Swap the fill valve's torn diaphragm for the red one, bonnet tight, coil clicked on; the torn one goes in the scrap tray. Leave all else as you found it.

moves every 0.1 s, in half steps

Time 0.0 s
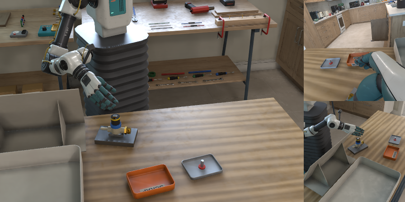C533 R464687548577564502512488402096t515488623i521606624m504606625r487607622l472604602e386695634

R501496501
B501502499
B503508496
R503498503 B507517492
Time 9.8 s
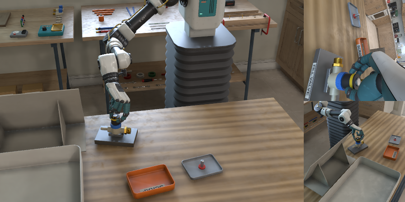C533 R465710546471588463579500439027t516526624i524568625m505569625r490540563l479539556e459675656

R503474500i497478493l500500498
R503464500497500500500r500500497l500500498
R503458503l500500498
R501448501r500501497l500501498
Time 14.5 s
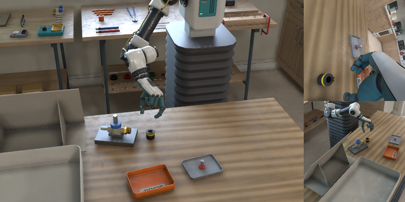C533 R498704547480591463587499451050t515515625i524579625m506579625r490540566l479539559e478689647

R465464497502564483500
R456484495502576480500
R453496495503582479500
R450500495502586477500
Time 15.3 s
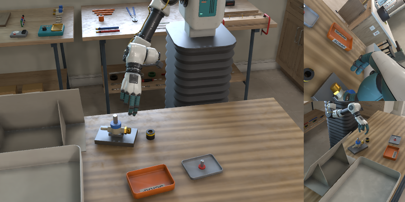C533 R480700546482598489500489401050t515515625i524579625m506579625r490540566l479539559e482691646

R447498495502586480500
R449498496503586479500
R449498496503582479500
R455500499504574481500
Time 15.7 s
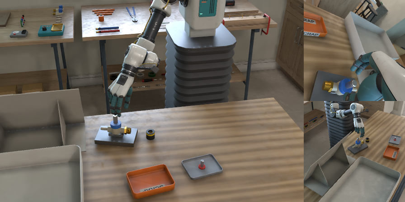C533 R470700545493600498447494416050t515515625i524579625m506579625r490540566l479539559e488690639

R462500500502560486500
R475498501502544491500
R487496502501524496500
hold
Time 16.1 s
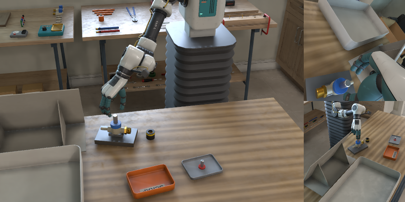C533 R464701545500600500423500437050t515515625i524579625m506579625r490540566l479539559e490687633

hold
R503512503
R503530503
R503554503
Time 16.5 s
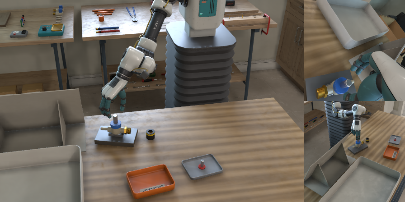C533 R465703545500600500422500437050t515515625i524579625m506579625r490540566l479539559e490688634

R501564501
R503560503
R502544504
R502524504
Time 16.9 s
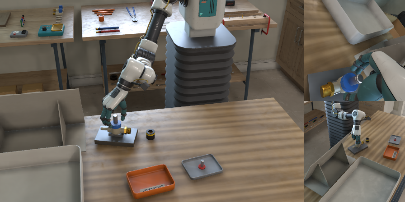C533 R465715545500600501422500437050t515515625i524579625m506579625r490540566l479539559e492691637

hold
hold
hold
Rt500505500i500495501m500496501
hold
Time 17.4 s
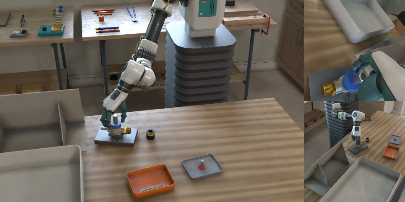C533 R464716545500600500422500437048t515516625i524578625m506578625r490540566l479539559e492691638

Rt500505500i500495500m500495500
Rt500505500i500493500m500494500
Rt500504500i500498500m500494500
Rt501507499i499495499m500496499
Rt502524493i498487496m499489495r500500497l500501498
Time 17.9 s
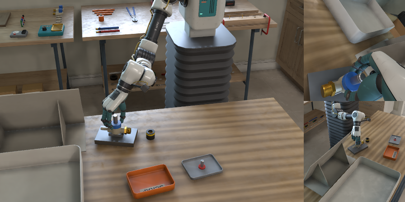C533 R464716545500600500422500437038t515520625i524573626m506573626r490540566l479539559e492691638

Rt504539485i498479494m499482492l501500497
R503494503499498501500t505543482i497477493m499480492r500500497l501500497
R503494503499486501500t506543481i497475492m500478491r500500497l501501497
R501494501500474500500r500500497l500500498
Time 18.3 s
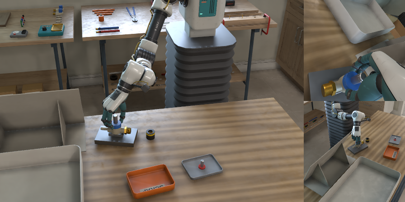C533 R465716545499600500424500435034t514523624i524572625m506572625r490540562l479539556e491691638

R501494501500464500500r500500497l500500498
R503494500500460500500r500500497l500500498
R503494500499452499500
R506494500499442499500t498542481m499480492r500501498l500501498
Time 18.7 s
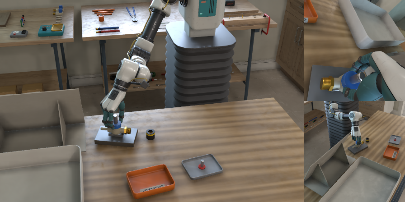C533 R464716545500600501442500418034t521523624i524572625m506570625r490540559l479540553e485690643

R506494500499424499500
R506494500500408500500
R506494500499400499500t497542481r499501499l500501499
R504494501499398499500
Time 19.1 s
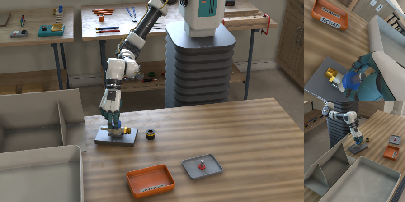C533 R464716545499600501494501400034t515523624i525571625m504571625r490541557l479541552e472684647

R501494501499400499500
R501494501499402499500i496477493r500501499
R503494500500414500500
R503494500500430500500
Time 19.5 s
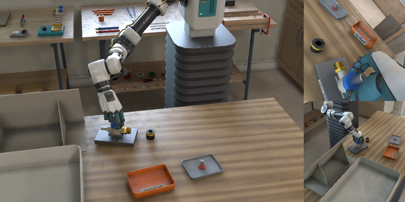C533 R464716545499600500554500416034t513523624i524571625m505572625r490542556l478541551e468676641

R503494500500456500500
hold
hold
Rt505543481r500501499l500501500
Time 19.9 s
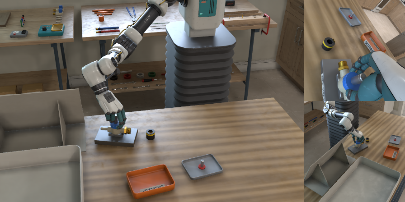C533 R464716545500600500569500428034t513522624i524571625m505572625r490542556l478541551e470674636

hold
Rt503525493i498487497m501488496
Rt500502500i500499500m500499500r500499500l500499500
Rt500498500i500502500m500502500
Rt499497499i500504500m499504500
Rt500491499i500509500m500509500r500499502l501500501
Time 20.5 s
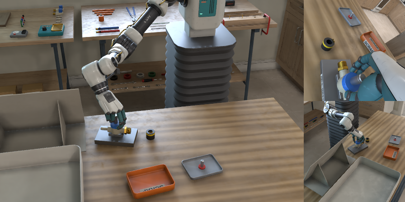C533 R464716545500600500569500428040t513518624i524574626m505574625r490542556l478541551e470674636

Rt501480499i500519500m501519500r500499506l501499504
Rt501485500i500514500m501513500l501499503
Rt501493500i499507499l500499505
Rt501501501m501501500r500500502
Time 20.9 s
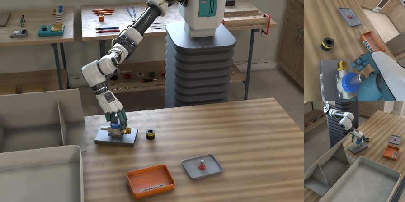C533 R464716545500600500569500428073t514502624i524590626m505590625r490541562l478540555e470674636

Rm501500500r500500502l500500503
R513498501500512500500r500500502
R537498493500538500500r500500502l500500501
R556498484499548499500r500500502
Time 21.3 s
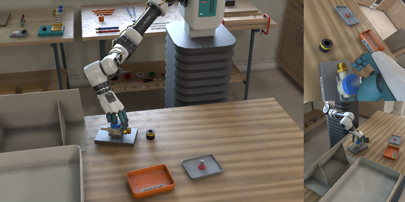C533 R467716544500600501562501422071t515504625i523590625m506590625r490541564l478540558e470676638

R560496476497534500500l501500501
R540494474
R515496478r500499501l501499501
R491496489500500500500
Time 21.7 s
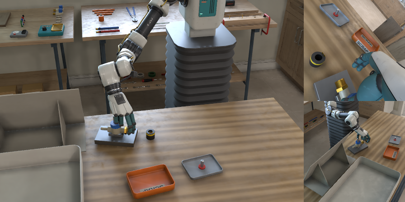C533 R475716539500600500550500413073t516502625i523590625m506590625r490541566l479540559e476680637

R477496501500502500500
R473496505500504500500t496503500
R469496504499504501500t493503499
R469496498499504501500t490502499
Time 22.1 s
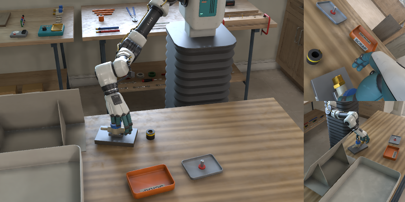C533 R471716540500600500547500412072t523503624i523590625m506590625r490540566l479539560e475679637

R467496491499504501500t487503499
R472494483t486506500
R479494475499502501500t485508500
R489494471499502501500t489510500
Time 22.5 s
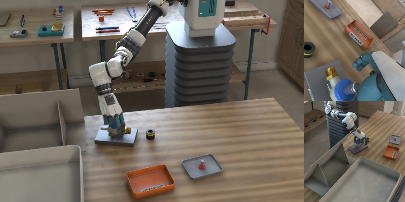C533 R465716538500600500544500410076t511499624i523590625m506590625r490540566l479539560e475677634

R499496472500504500500t496510500
R503494476500504500500t501509500
R511494480500504500500t504506501
R512494484499504501500t506503501
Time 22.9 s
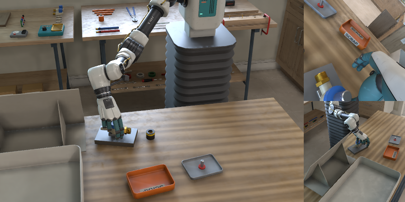C533 R465716532500600500542500409067t507508623i523590625m506590625r490540566l479539560e479675628

R518494487499506501500t507501501
R521496492500506500500t507499501
R525496496500506500500t507498501
R527496503500506500500t508496501
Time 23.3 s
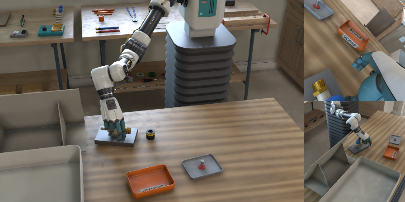C533 R468716530500600500539500408065t509510624i523590625m506590625r490540566l479539560e482675626

R529496510499506499500t509494500
R525498517500506500500t509492500
R519498523500506500500t508491500
R512498528500506500500t505490499
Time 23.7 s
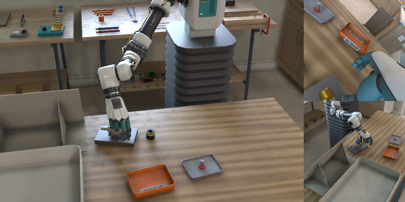C533 R473715531500600500536500407066t518510625i523590625m506590625r490540566l479539560e482679630

R504498528500506500500t502490499
R498498528500506500500t498491499
R493498526t496493499
R488498525500504500500t494494499
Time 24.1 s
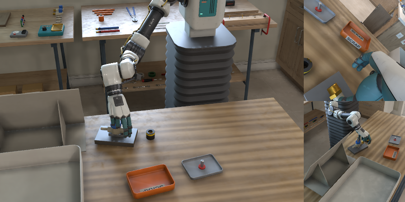C533 R473716536500600500532500405074t521501624i523590625m506590625r490540566l479539560e479681635

R482494519500504500500t493497499
R478494515500506500500t492498500
R472494510t492500500
R469494504500504500500t491502500
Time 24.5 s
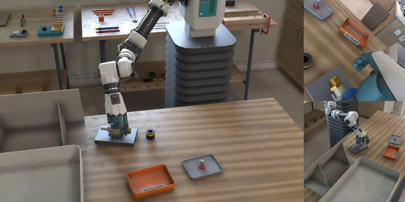C533 R470716538500600500529500404078t520497624i523590625m506590625r490540566l479539560e475681638

R470496497500504500500t490505500
R471494490499504501500t490507500
R475494483499504501500t490509500
R483494477499504501500t493511500
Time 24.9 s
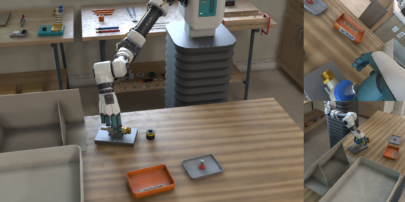C533 R463716538500600500526500403077t511498623i523590625m506590625r490540566l479539560e474679637

R491494475500504500500t498510500
R498494476500504500500t502509501
R503494476499506501500t505508501
R511494480t506505501
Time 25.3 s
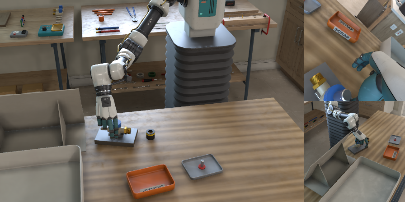C533 R462715533500600500523500403069t508506624i523590625m506590625r490540566l479539560e478677632

R516494482500506500500t507503501
R521494486t507501501
R527496492500506500500t508500501
R528496499499506501500t509498501
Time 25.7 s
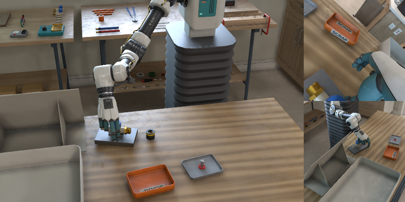C533 R464715529500600500520500402065t510510624i523590625m506590625r490540566l479539560e482677628

R530498506500506500500t510496500
R527498512500506500500t509493500
R525498517500506500500t507491500
R518498522500506500500t504489500
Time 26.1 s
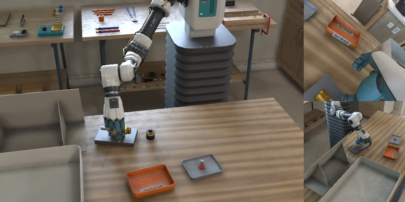C533 R470715530499600499517500401065t519510625i523590625m506590625r490540566l479539560e483680630

R511498526500506500500t501489499
R504498528500506500500t499490499
R498498528500506500500t496491499
R493498526t494493499
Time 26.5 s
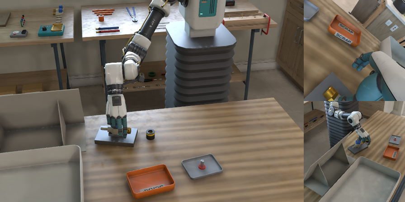C533 R471715534500600499513499401073t522502624i523590625m506590625r490540566l479539560e481683635

R487496523500504500500t493496499
R482496519500504500500t493498499
R475496515500504500500t492500500
R472494510500504500500t491502500
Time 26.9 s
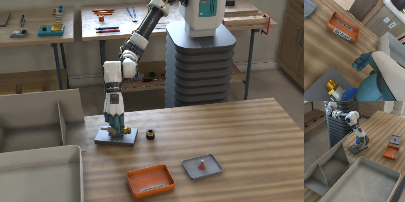C533 R468715538500600500509500400078t520497624i523590625m506590625r490540566l479539560e477683639

R469494504500504500500t491504500
R470494497500504500500t490507500
R473494488500504500500t491509500
R481494485t494510500
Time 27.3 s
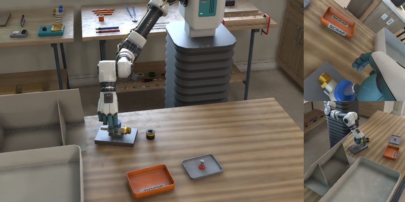C533 R462715538500600500506500400078t511498623i523590625m506590625r490540566l479539560e475681639

R491494489499502501500t498510500
Rt502509501
Rt504508501
Rt506507501
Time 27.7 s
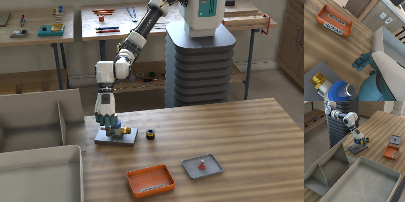C533 R460715537499600500505500400072t508503623i523590625m506590625r490540566l479539560e475680638

Rt507507501
R502496491t508507501
R499498483t509506501
R500498476t509507501
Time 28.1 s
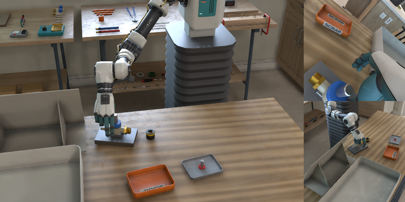C533 R460715536499600500505500400072t510503624i523590625m506590625r490540566l479539560e476680636

R507498474t509507501
R515496475t509507501
R522496479t510505501
R526496483
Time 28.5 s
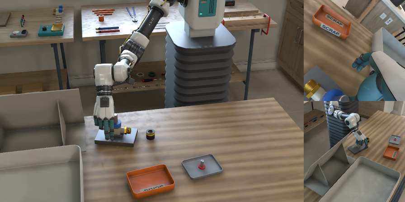C533 R460715531499600500506500400066t512509624i523590625m506590625r490540566l479539560e480679631

R532496489t510500500
R534498496t511497500
R533496503t509493500
R527498512t505490500
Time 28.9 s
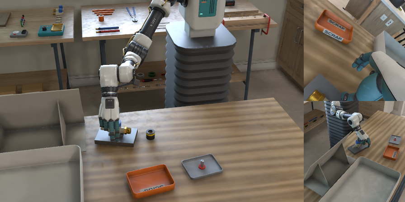C533 R466715529499600500506500400062t521513625i523590625m506590625r490540566l479539560e483680629

R526498516t501490500
R522500520t499489500
R517498523t496491499
R508498527t494492499
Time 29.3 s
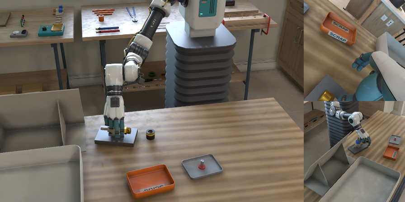C533 R470715531500600499505500400070t523505625i523590625m506590625r490540566l479539560e483683633

R502496527t493494499
R495496526t492495499
R488496525t492496499
R481496521t492497499
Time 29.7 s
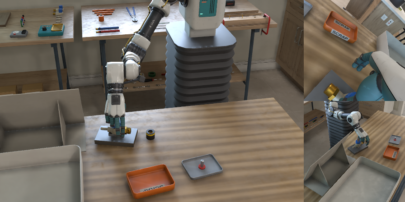C533 R470715536500600500505500400074t520501624i523590625m506590625r490540566l479539560e480684638

R477494517t491499499
R474494511t491502500
R472494507t490505500
R475494507t490507500
